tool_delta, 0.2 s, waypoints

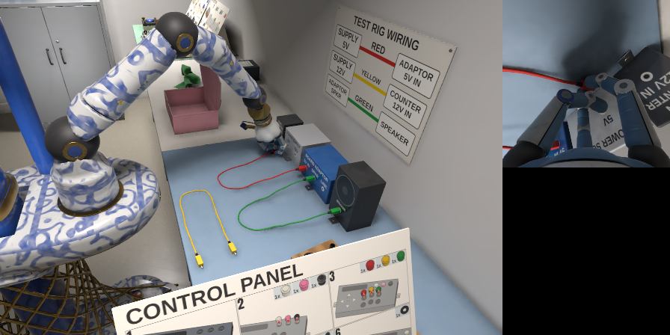R 109 654 983, 34 92 22, 78 -40 49, 15, tips 0 24 114, 11 0 141, -11 -1 142. Base. Camera 669, 2 60 80, 100 -4 0

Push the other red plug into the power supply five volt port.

R500500500500500500503t500500500i475499484m526499484
